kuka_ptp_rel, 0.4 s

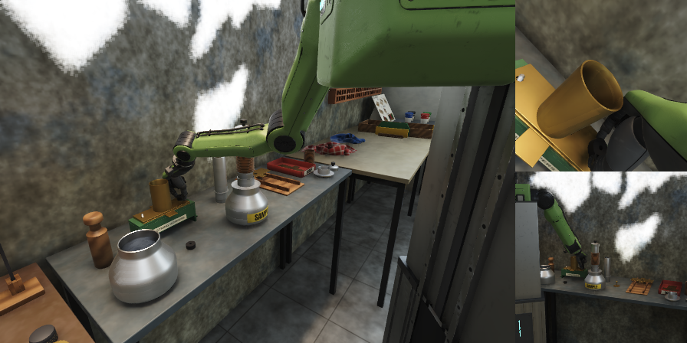R joints 11 29 71 -56 28, 505 -475 101, -12 -20 -97, 85 -52 0, 11, tips 15 29 124, 17 65 125, 7 44 69, -10 40 61. Torso joints 909. Base. Camera 179 321 480, 7 -94 -34, -100 -7 -2

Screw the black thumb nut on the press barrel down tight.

PTP_REL {A1 0.19, A2 0.46, A3 -0.07, A4 -3.32, A5 18.35}
GRIP(0.0)
SET_thumb({thumb_x 1.0, thumb_y -2.4, thumb_z 0.6})
SET_index({index_x -0.4, index_y 2.3, index_z 1.2})
SET_middle({middle_x 0.0, middle_y 0.1, middle_z -3.8})
SET_ring({ring_x 0.0, ring_y 1.3, ring_z -3.3})
